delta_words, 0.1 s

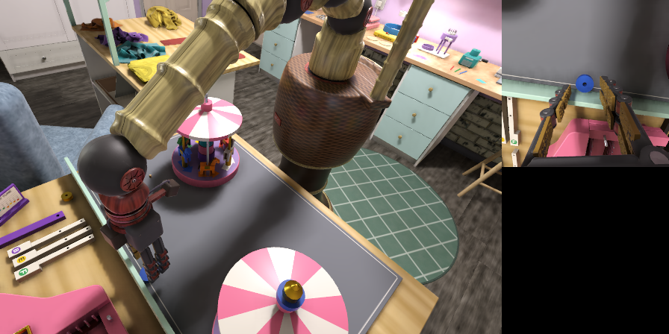R -151 546 257, 0 100 1, 80 0 -59, 51. Camera 618, 8 70 71, 99 -12 0

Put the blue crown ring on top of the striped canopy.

R left 1 down 13 near 1 tipaway 0
